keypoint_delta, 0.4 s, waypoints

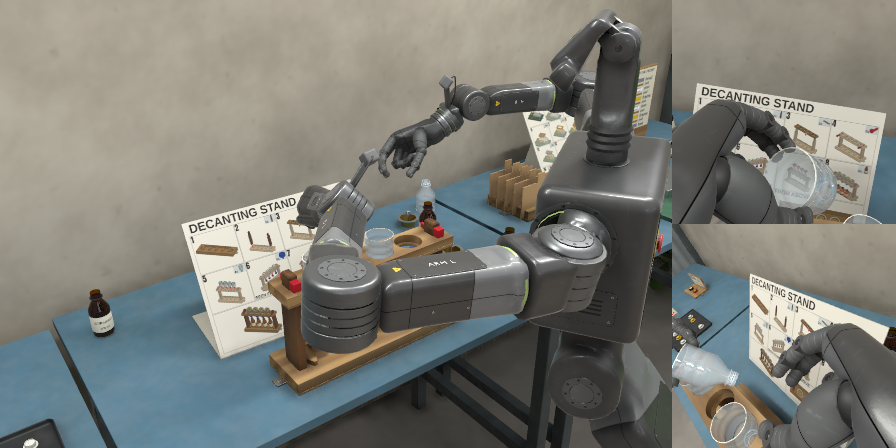R 108 558 1337, -33 59 -73, -88 8 47, 41, tips 15 19 124, 24 74 125, 6 74 126, -10 40 66, -22 39 60. L -29 581 1187, 27 69 67, 82 20 -54, 49, tips 15 -10 124, 24 -75 126, 6 -74 125, -10 -42 56, -22 -42 51. Base. Camera 910, -2 45 89, 100 4 0

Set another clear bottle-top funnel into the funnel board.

R493479518524551542515546546t500500500i500500499m500500500r500500500l500500500 L505485529467537454507541455t500486498i498507499m500508498r500501500l500500500 B500500500
